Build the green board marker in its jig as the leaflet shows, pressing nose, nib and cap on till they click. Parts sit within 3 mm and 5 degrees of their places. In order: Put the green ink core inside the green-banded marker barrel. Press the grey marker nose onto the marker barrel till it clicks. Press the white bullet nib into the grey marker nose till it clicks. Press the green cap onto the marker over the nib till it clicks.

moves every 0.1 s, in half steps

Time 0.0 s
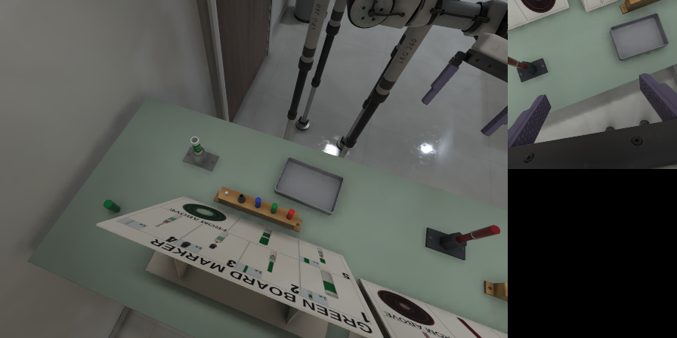C563 R597597326467586462414489549110e664601404

R500500500500500500488
R493502497
R483504494501500498476
R462508487
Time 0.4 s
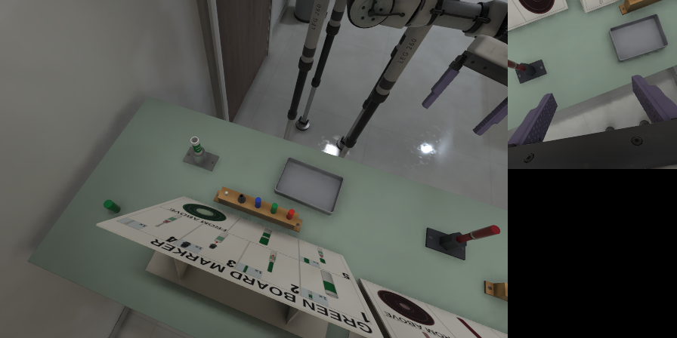C563 R594598325468587462413489549087e663601402

R439512479500498496482
R420518473501498494500e484466438
R408520470502498496488e477462428
R407522469502498496500e469460422
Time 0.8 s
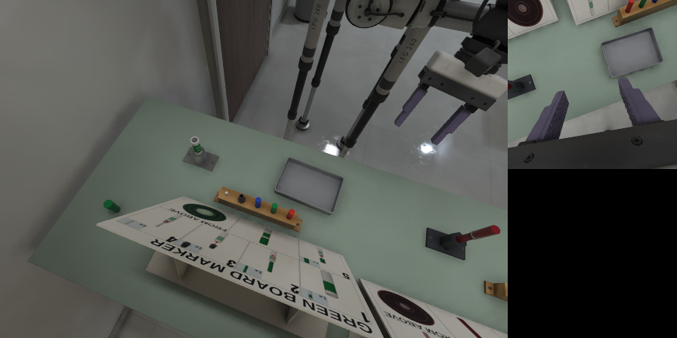C563 R576602319471588463412492548063e660594389

R407524469500498496488e465462423
R405524468500498496500
R405522468500498496489
R407524469502498496500
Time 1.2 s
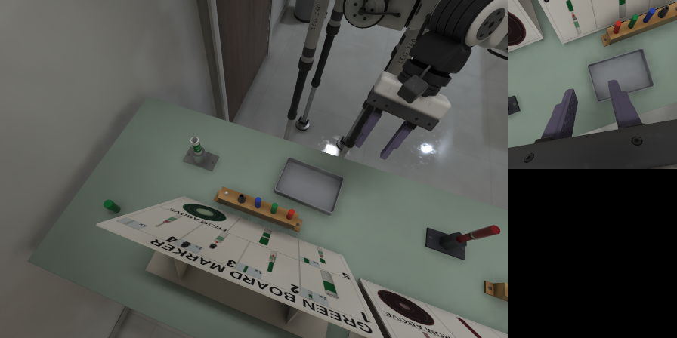C563 R555607313475589463411495546040e650586371

R407528469502498496488e438470424
R407530469500498496500
R407530469
R408532470500500496500
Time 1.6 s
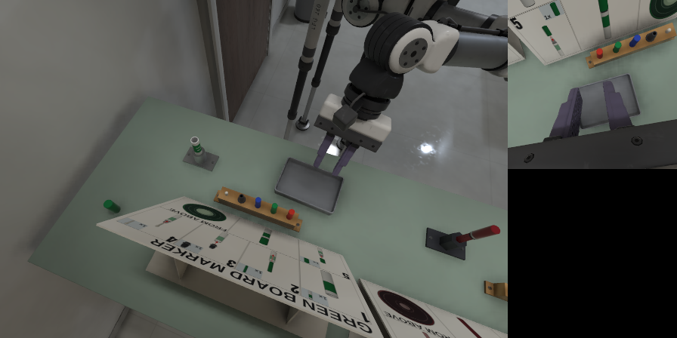C563 R535614306478590463411497545027e635581354

R410536471500498496500
R416542473502498496500
R427546476e433502459
R449542481e457508474
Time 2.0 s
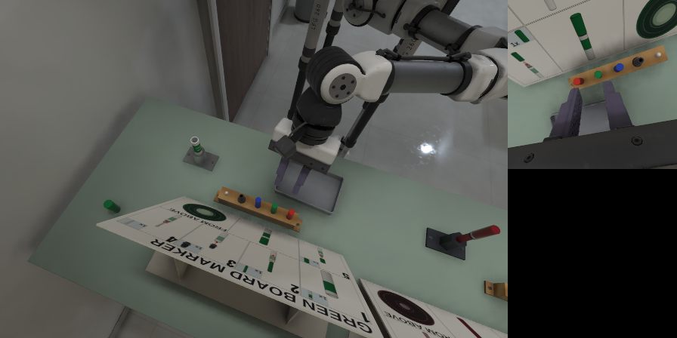C563 R518623300482591464410500544027e618581342

R474532490498500499500
R490520498
hold
R502502501
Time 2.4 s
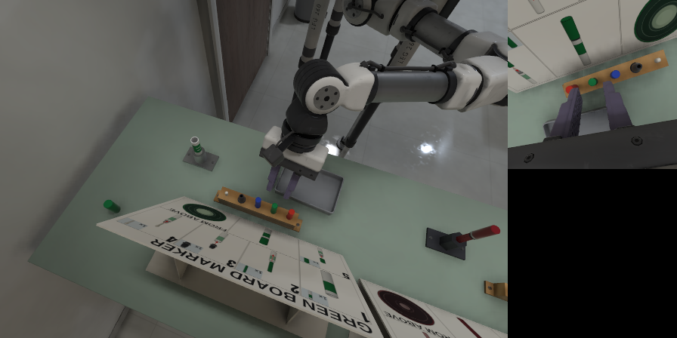C563 R515627300482591463410500545027e614583340

R503500499
hold
hold
R499508497
